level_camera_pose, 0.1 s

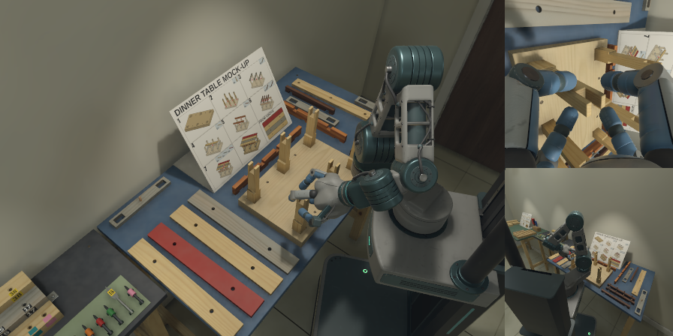R 133 884 641, -52 73 44, 5 -49 87, 46, tips 0 -33 157, 32 0 157, 0 33 157, -33 0 157. Base. Camera 1881, 0 76 65, 100 0 0
R533721410448573544505451587046t500500500i500500500m500500500r500500500 B500500500

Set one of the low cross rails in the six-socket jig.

R533709411449573545506451587046
